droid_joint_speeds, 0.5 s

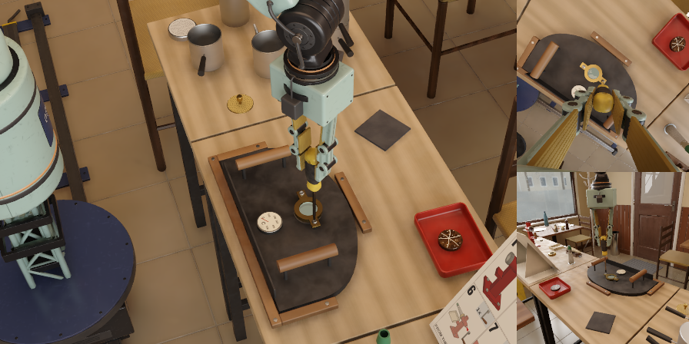R joints 43 37 96 0 47 -73, 617 -546 218, 0 0 -100, 50 -87 0, 31. Torso joints 162. Camera 283 -1513 1411, 15 63 -76, 95 -30 -6

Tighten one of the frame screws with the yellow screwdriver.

[0.00, 0.00, 0.00, 0.00, 0.00, -1.51, 0.88, 0.000]
